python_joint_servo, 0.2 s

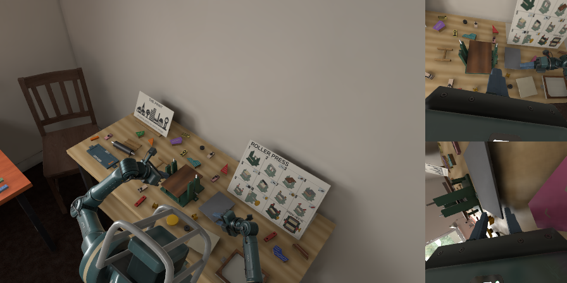R joints 34 10 -33 86 -117 67 48, 524 49 33, 21 79 -57, -15 -55 -82, 37. L joints 46 57 -8 128 -108 97 24, 451 274 278, 66 -25 -71, -36 -93 0, 0. Torso joints 356. Base. Camera -208 -265 1298, 64 32 -69, 49 -87 5
right.servo_j([0.600, 0.170, -0.582, 1.504, -2.046, 1.177, 0.840])
right.gripper.move(0.037)
left.servo_j([0.801, 0.994, -0.144, 2.231, -1.878, 1.697, 0.421])
left.gripper.move(0.000)
torso.move(0.356)
base.move(0.000, 0.000, 0.000)

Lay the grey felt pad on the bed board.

right.servo_j([0.608, 0.154, -0.591, 1.487, -2.057, 1.167, 0.844])
